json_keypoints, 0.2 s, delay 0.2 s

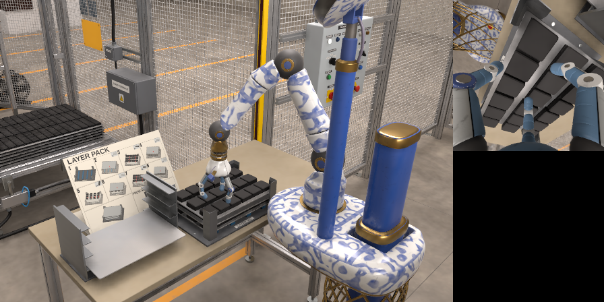R 373 210 920, 1 1 -100, 100 2 1, 82, tips 0 -53 147, 41 24 146, -41 24 146. Base. Camera -696 1166 1773, 66 -62 -43, -68 -74 1
{"arm": {"points": [371.9, 209.3, 1040.4, 321.9, 209.2, 919.9, 424.3, 211.7, 921.0], "thumb": [0.0, -52.7, 146.8], "index": [40.9, 24.2, 146.3], "middle": [-40.9, 23.6, 146.2]}, "base": [0.0, 0.0, 0.000]}

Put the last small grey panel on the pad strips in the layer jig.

{"arm": {"points": [372.5, 209.7, 1078.0, 323.9, 209.4, 957.7, 422.7, 211.8, 958.4], "thumb": [0.0, -47.3, 146.9], "index": [40.7, 23.6, 146.9], "middle": [-41.4, 23.7, 146.1]}, "base": [0.0, -0.1, 0.000]}
